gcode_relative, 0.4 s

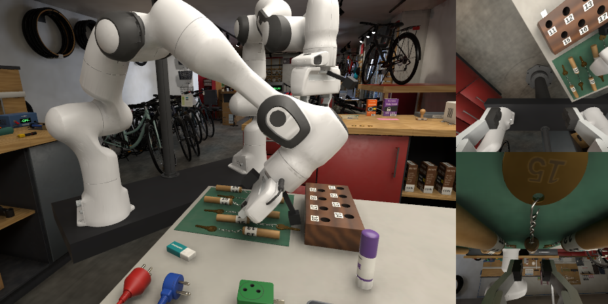R 551 -177 40, -53 -41 -74, 61 -79 0, 24. L 533 125 252, 0 0 -100, 0 -100 0, 80. Camera 960 -568 326, -74 62 -26, 64 76 -2

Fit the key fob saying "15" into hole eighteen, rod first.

T1 G91 G1 X-0.1 Y-0.1 Z-20.4
T2 G91 G1 X0.0 Y0.1 Z0.0
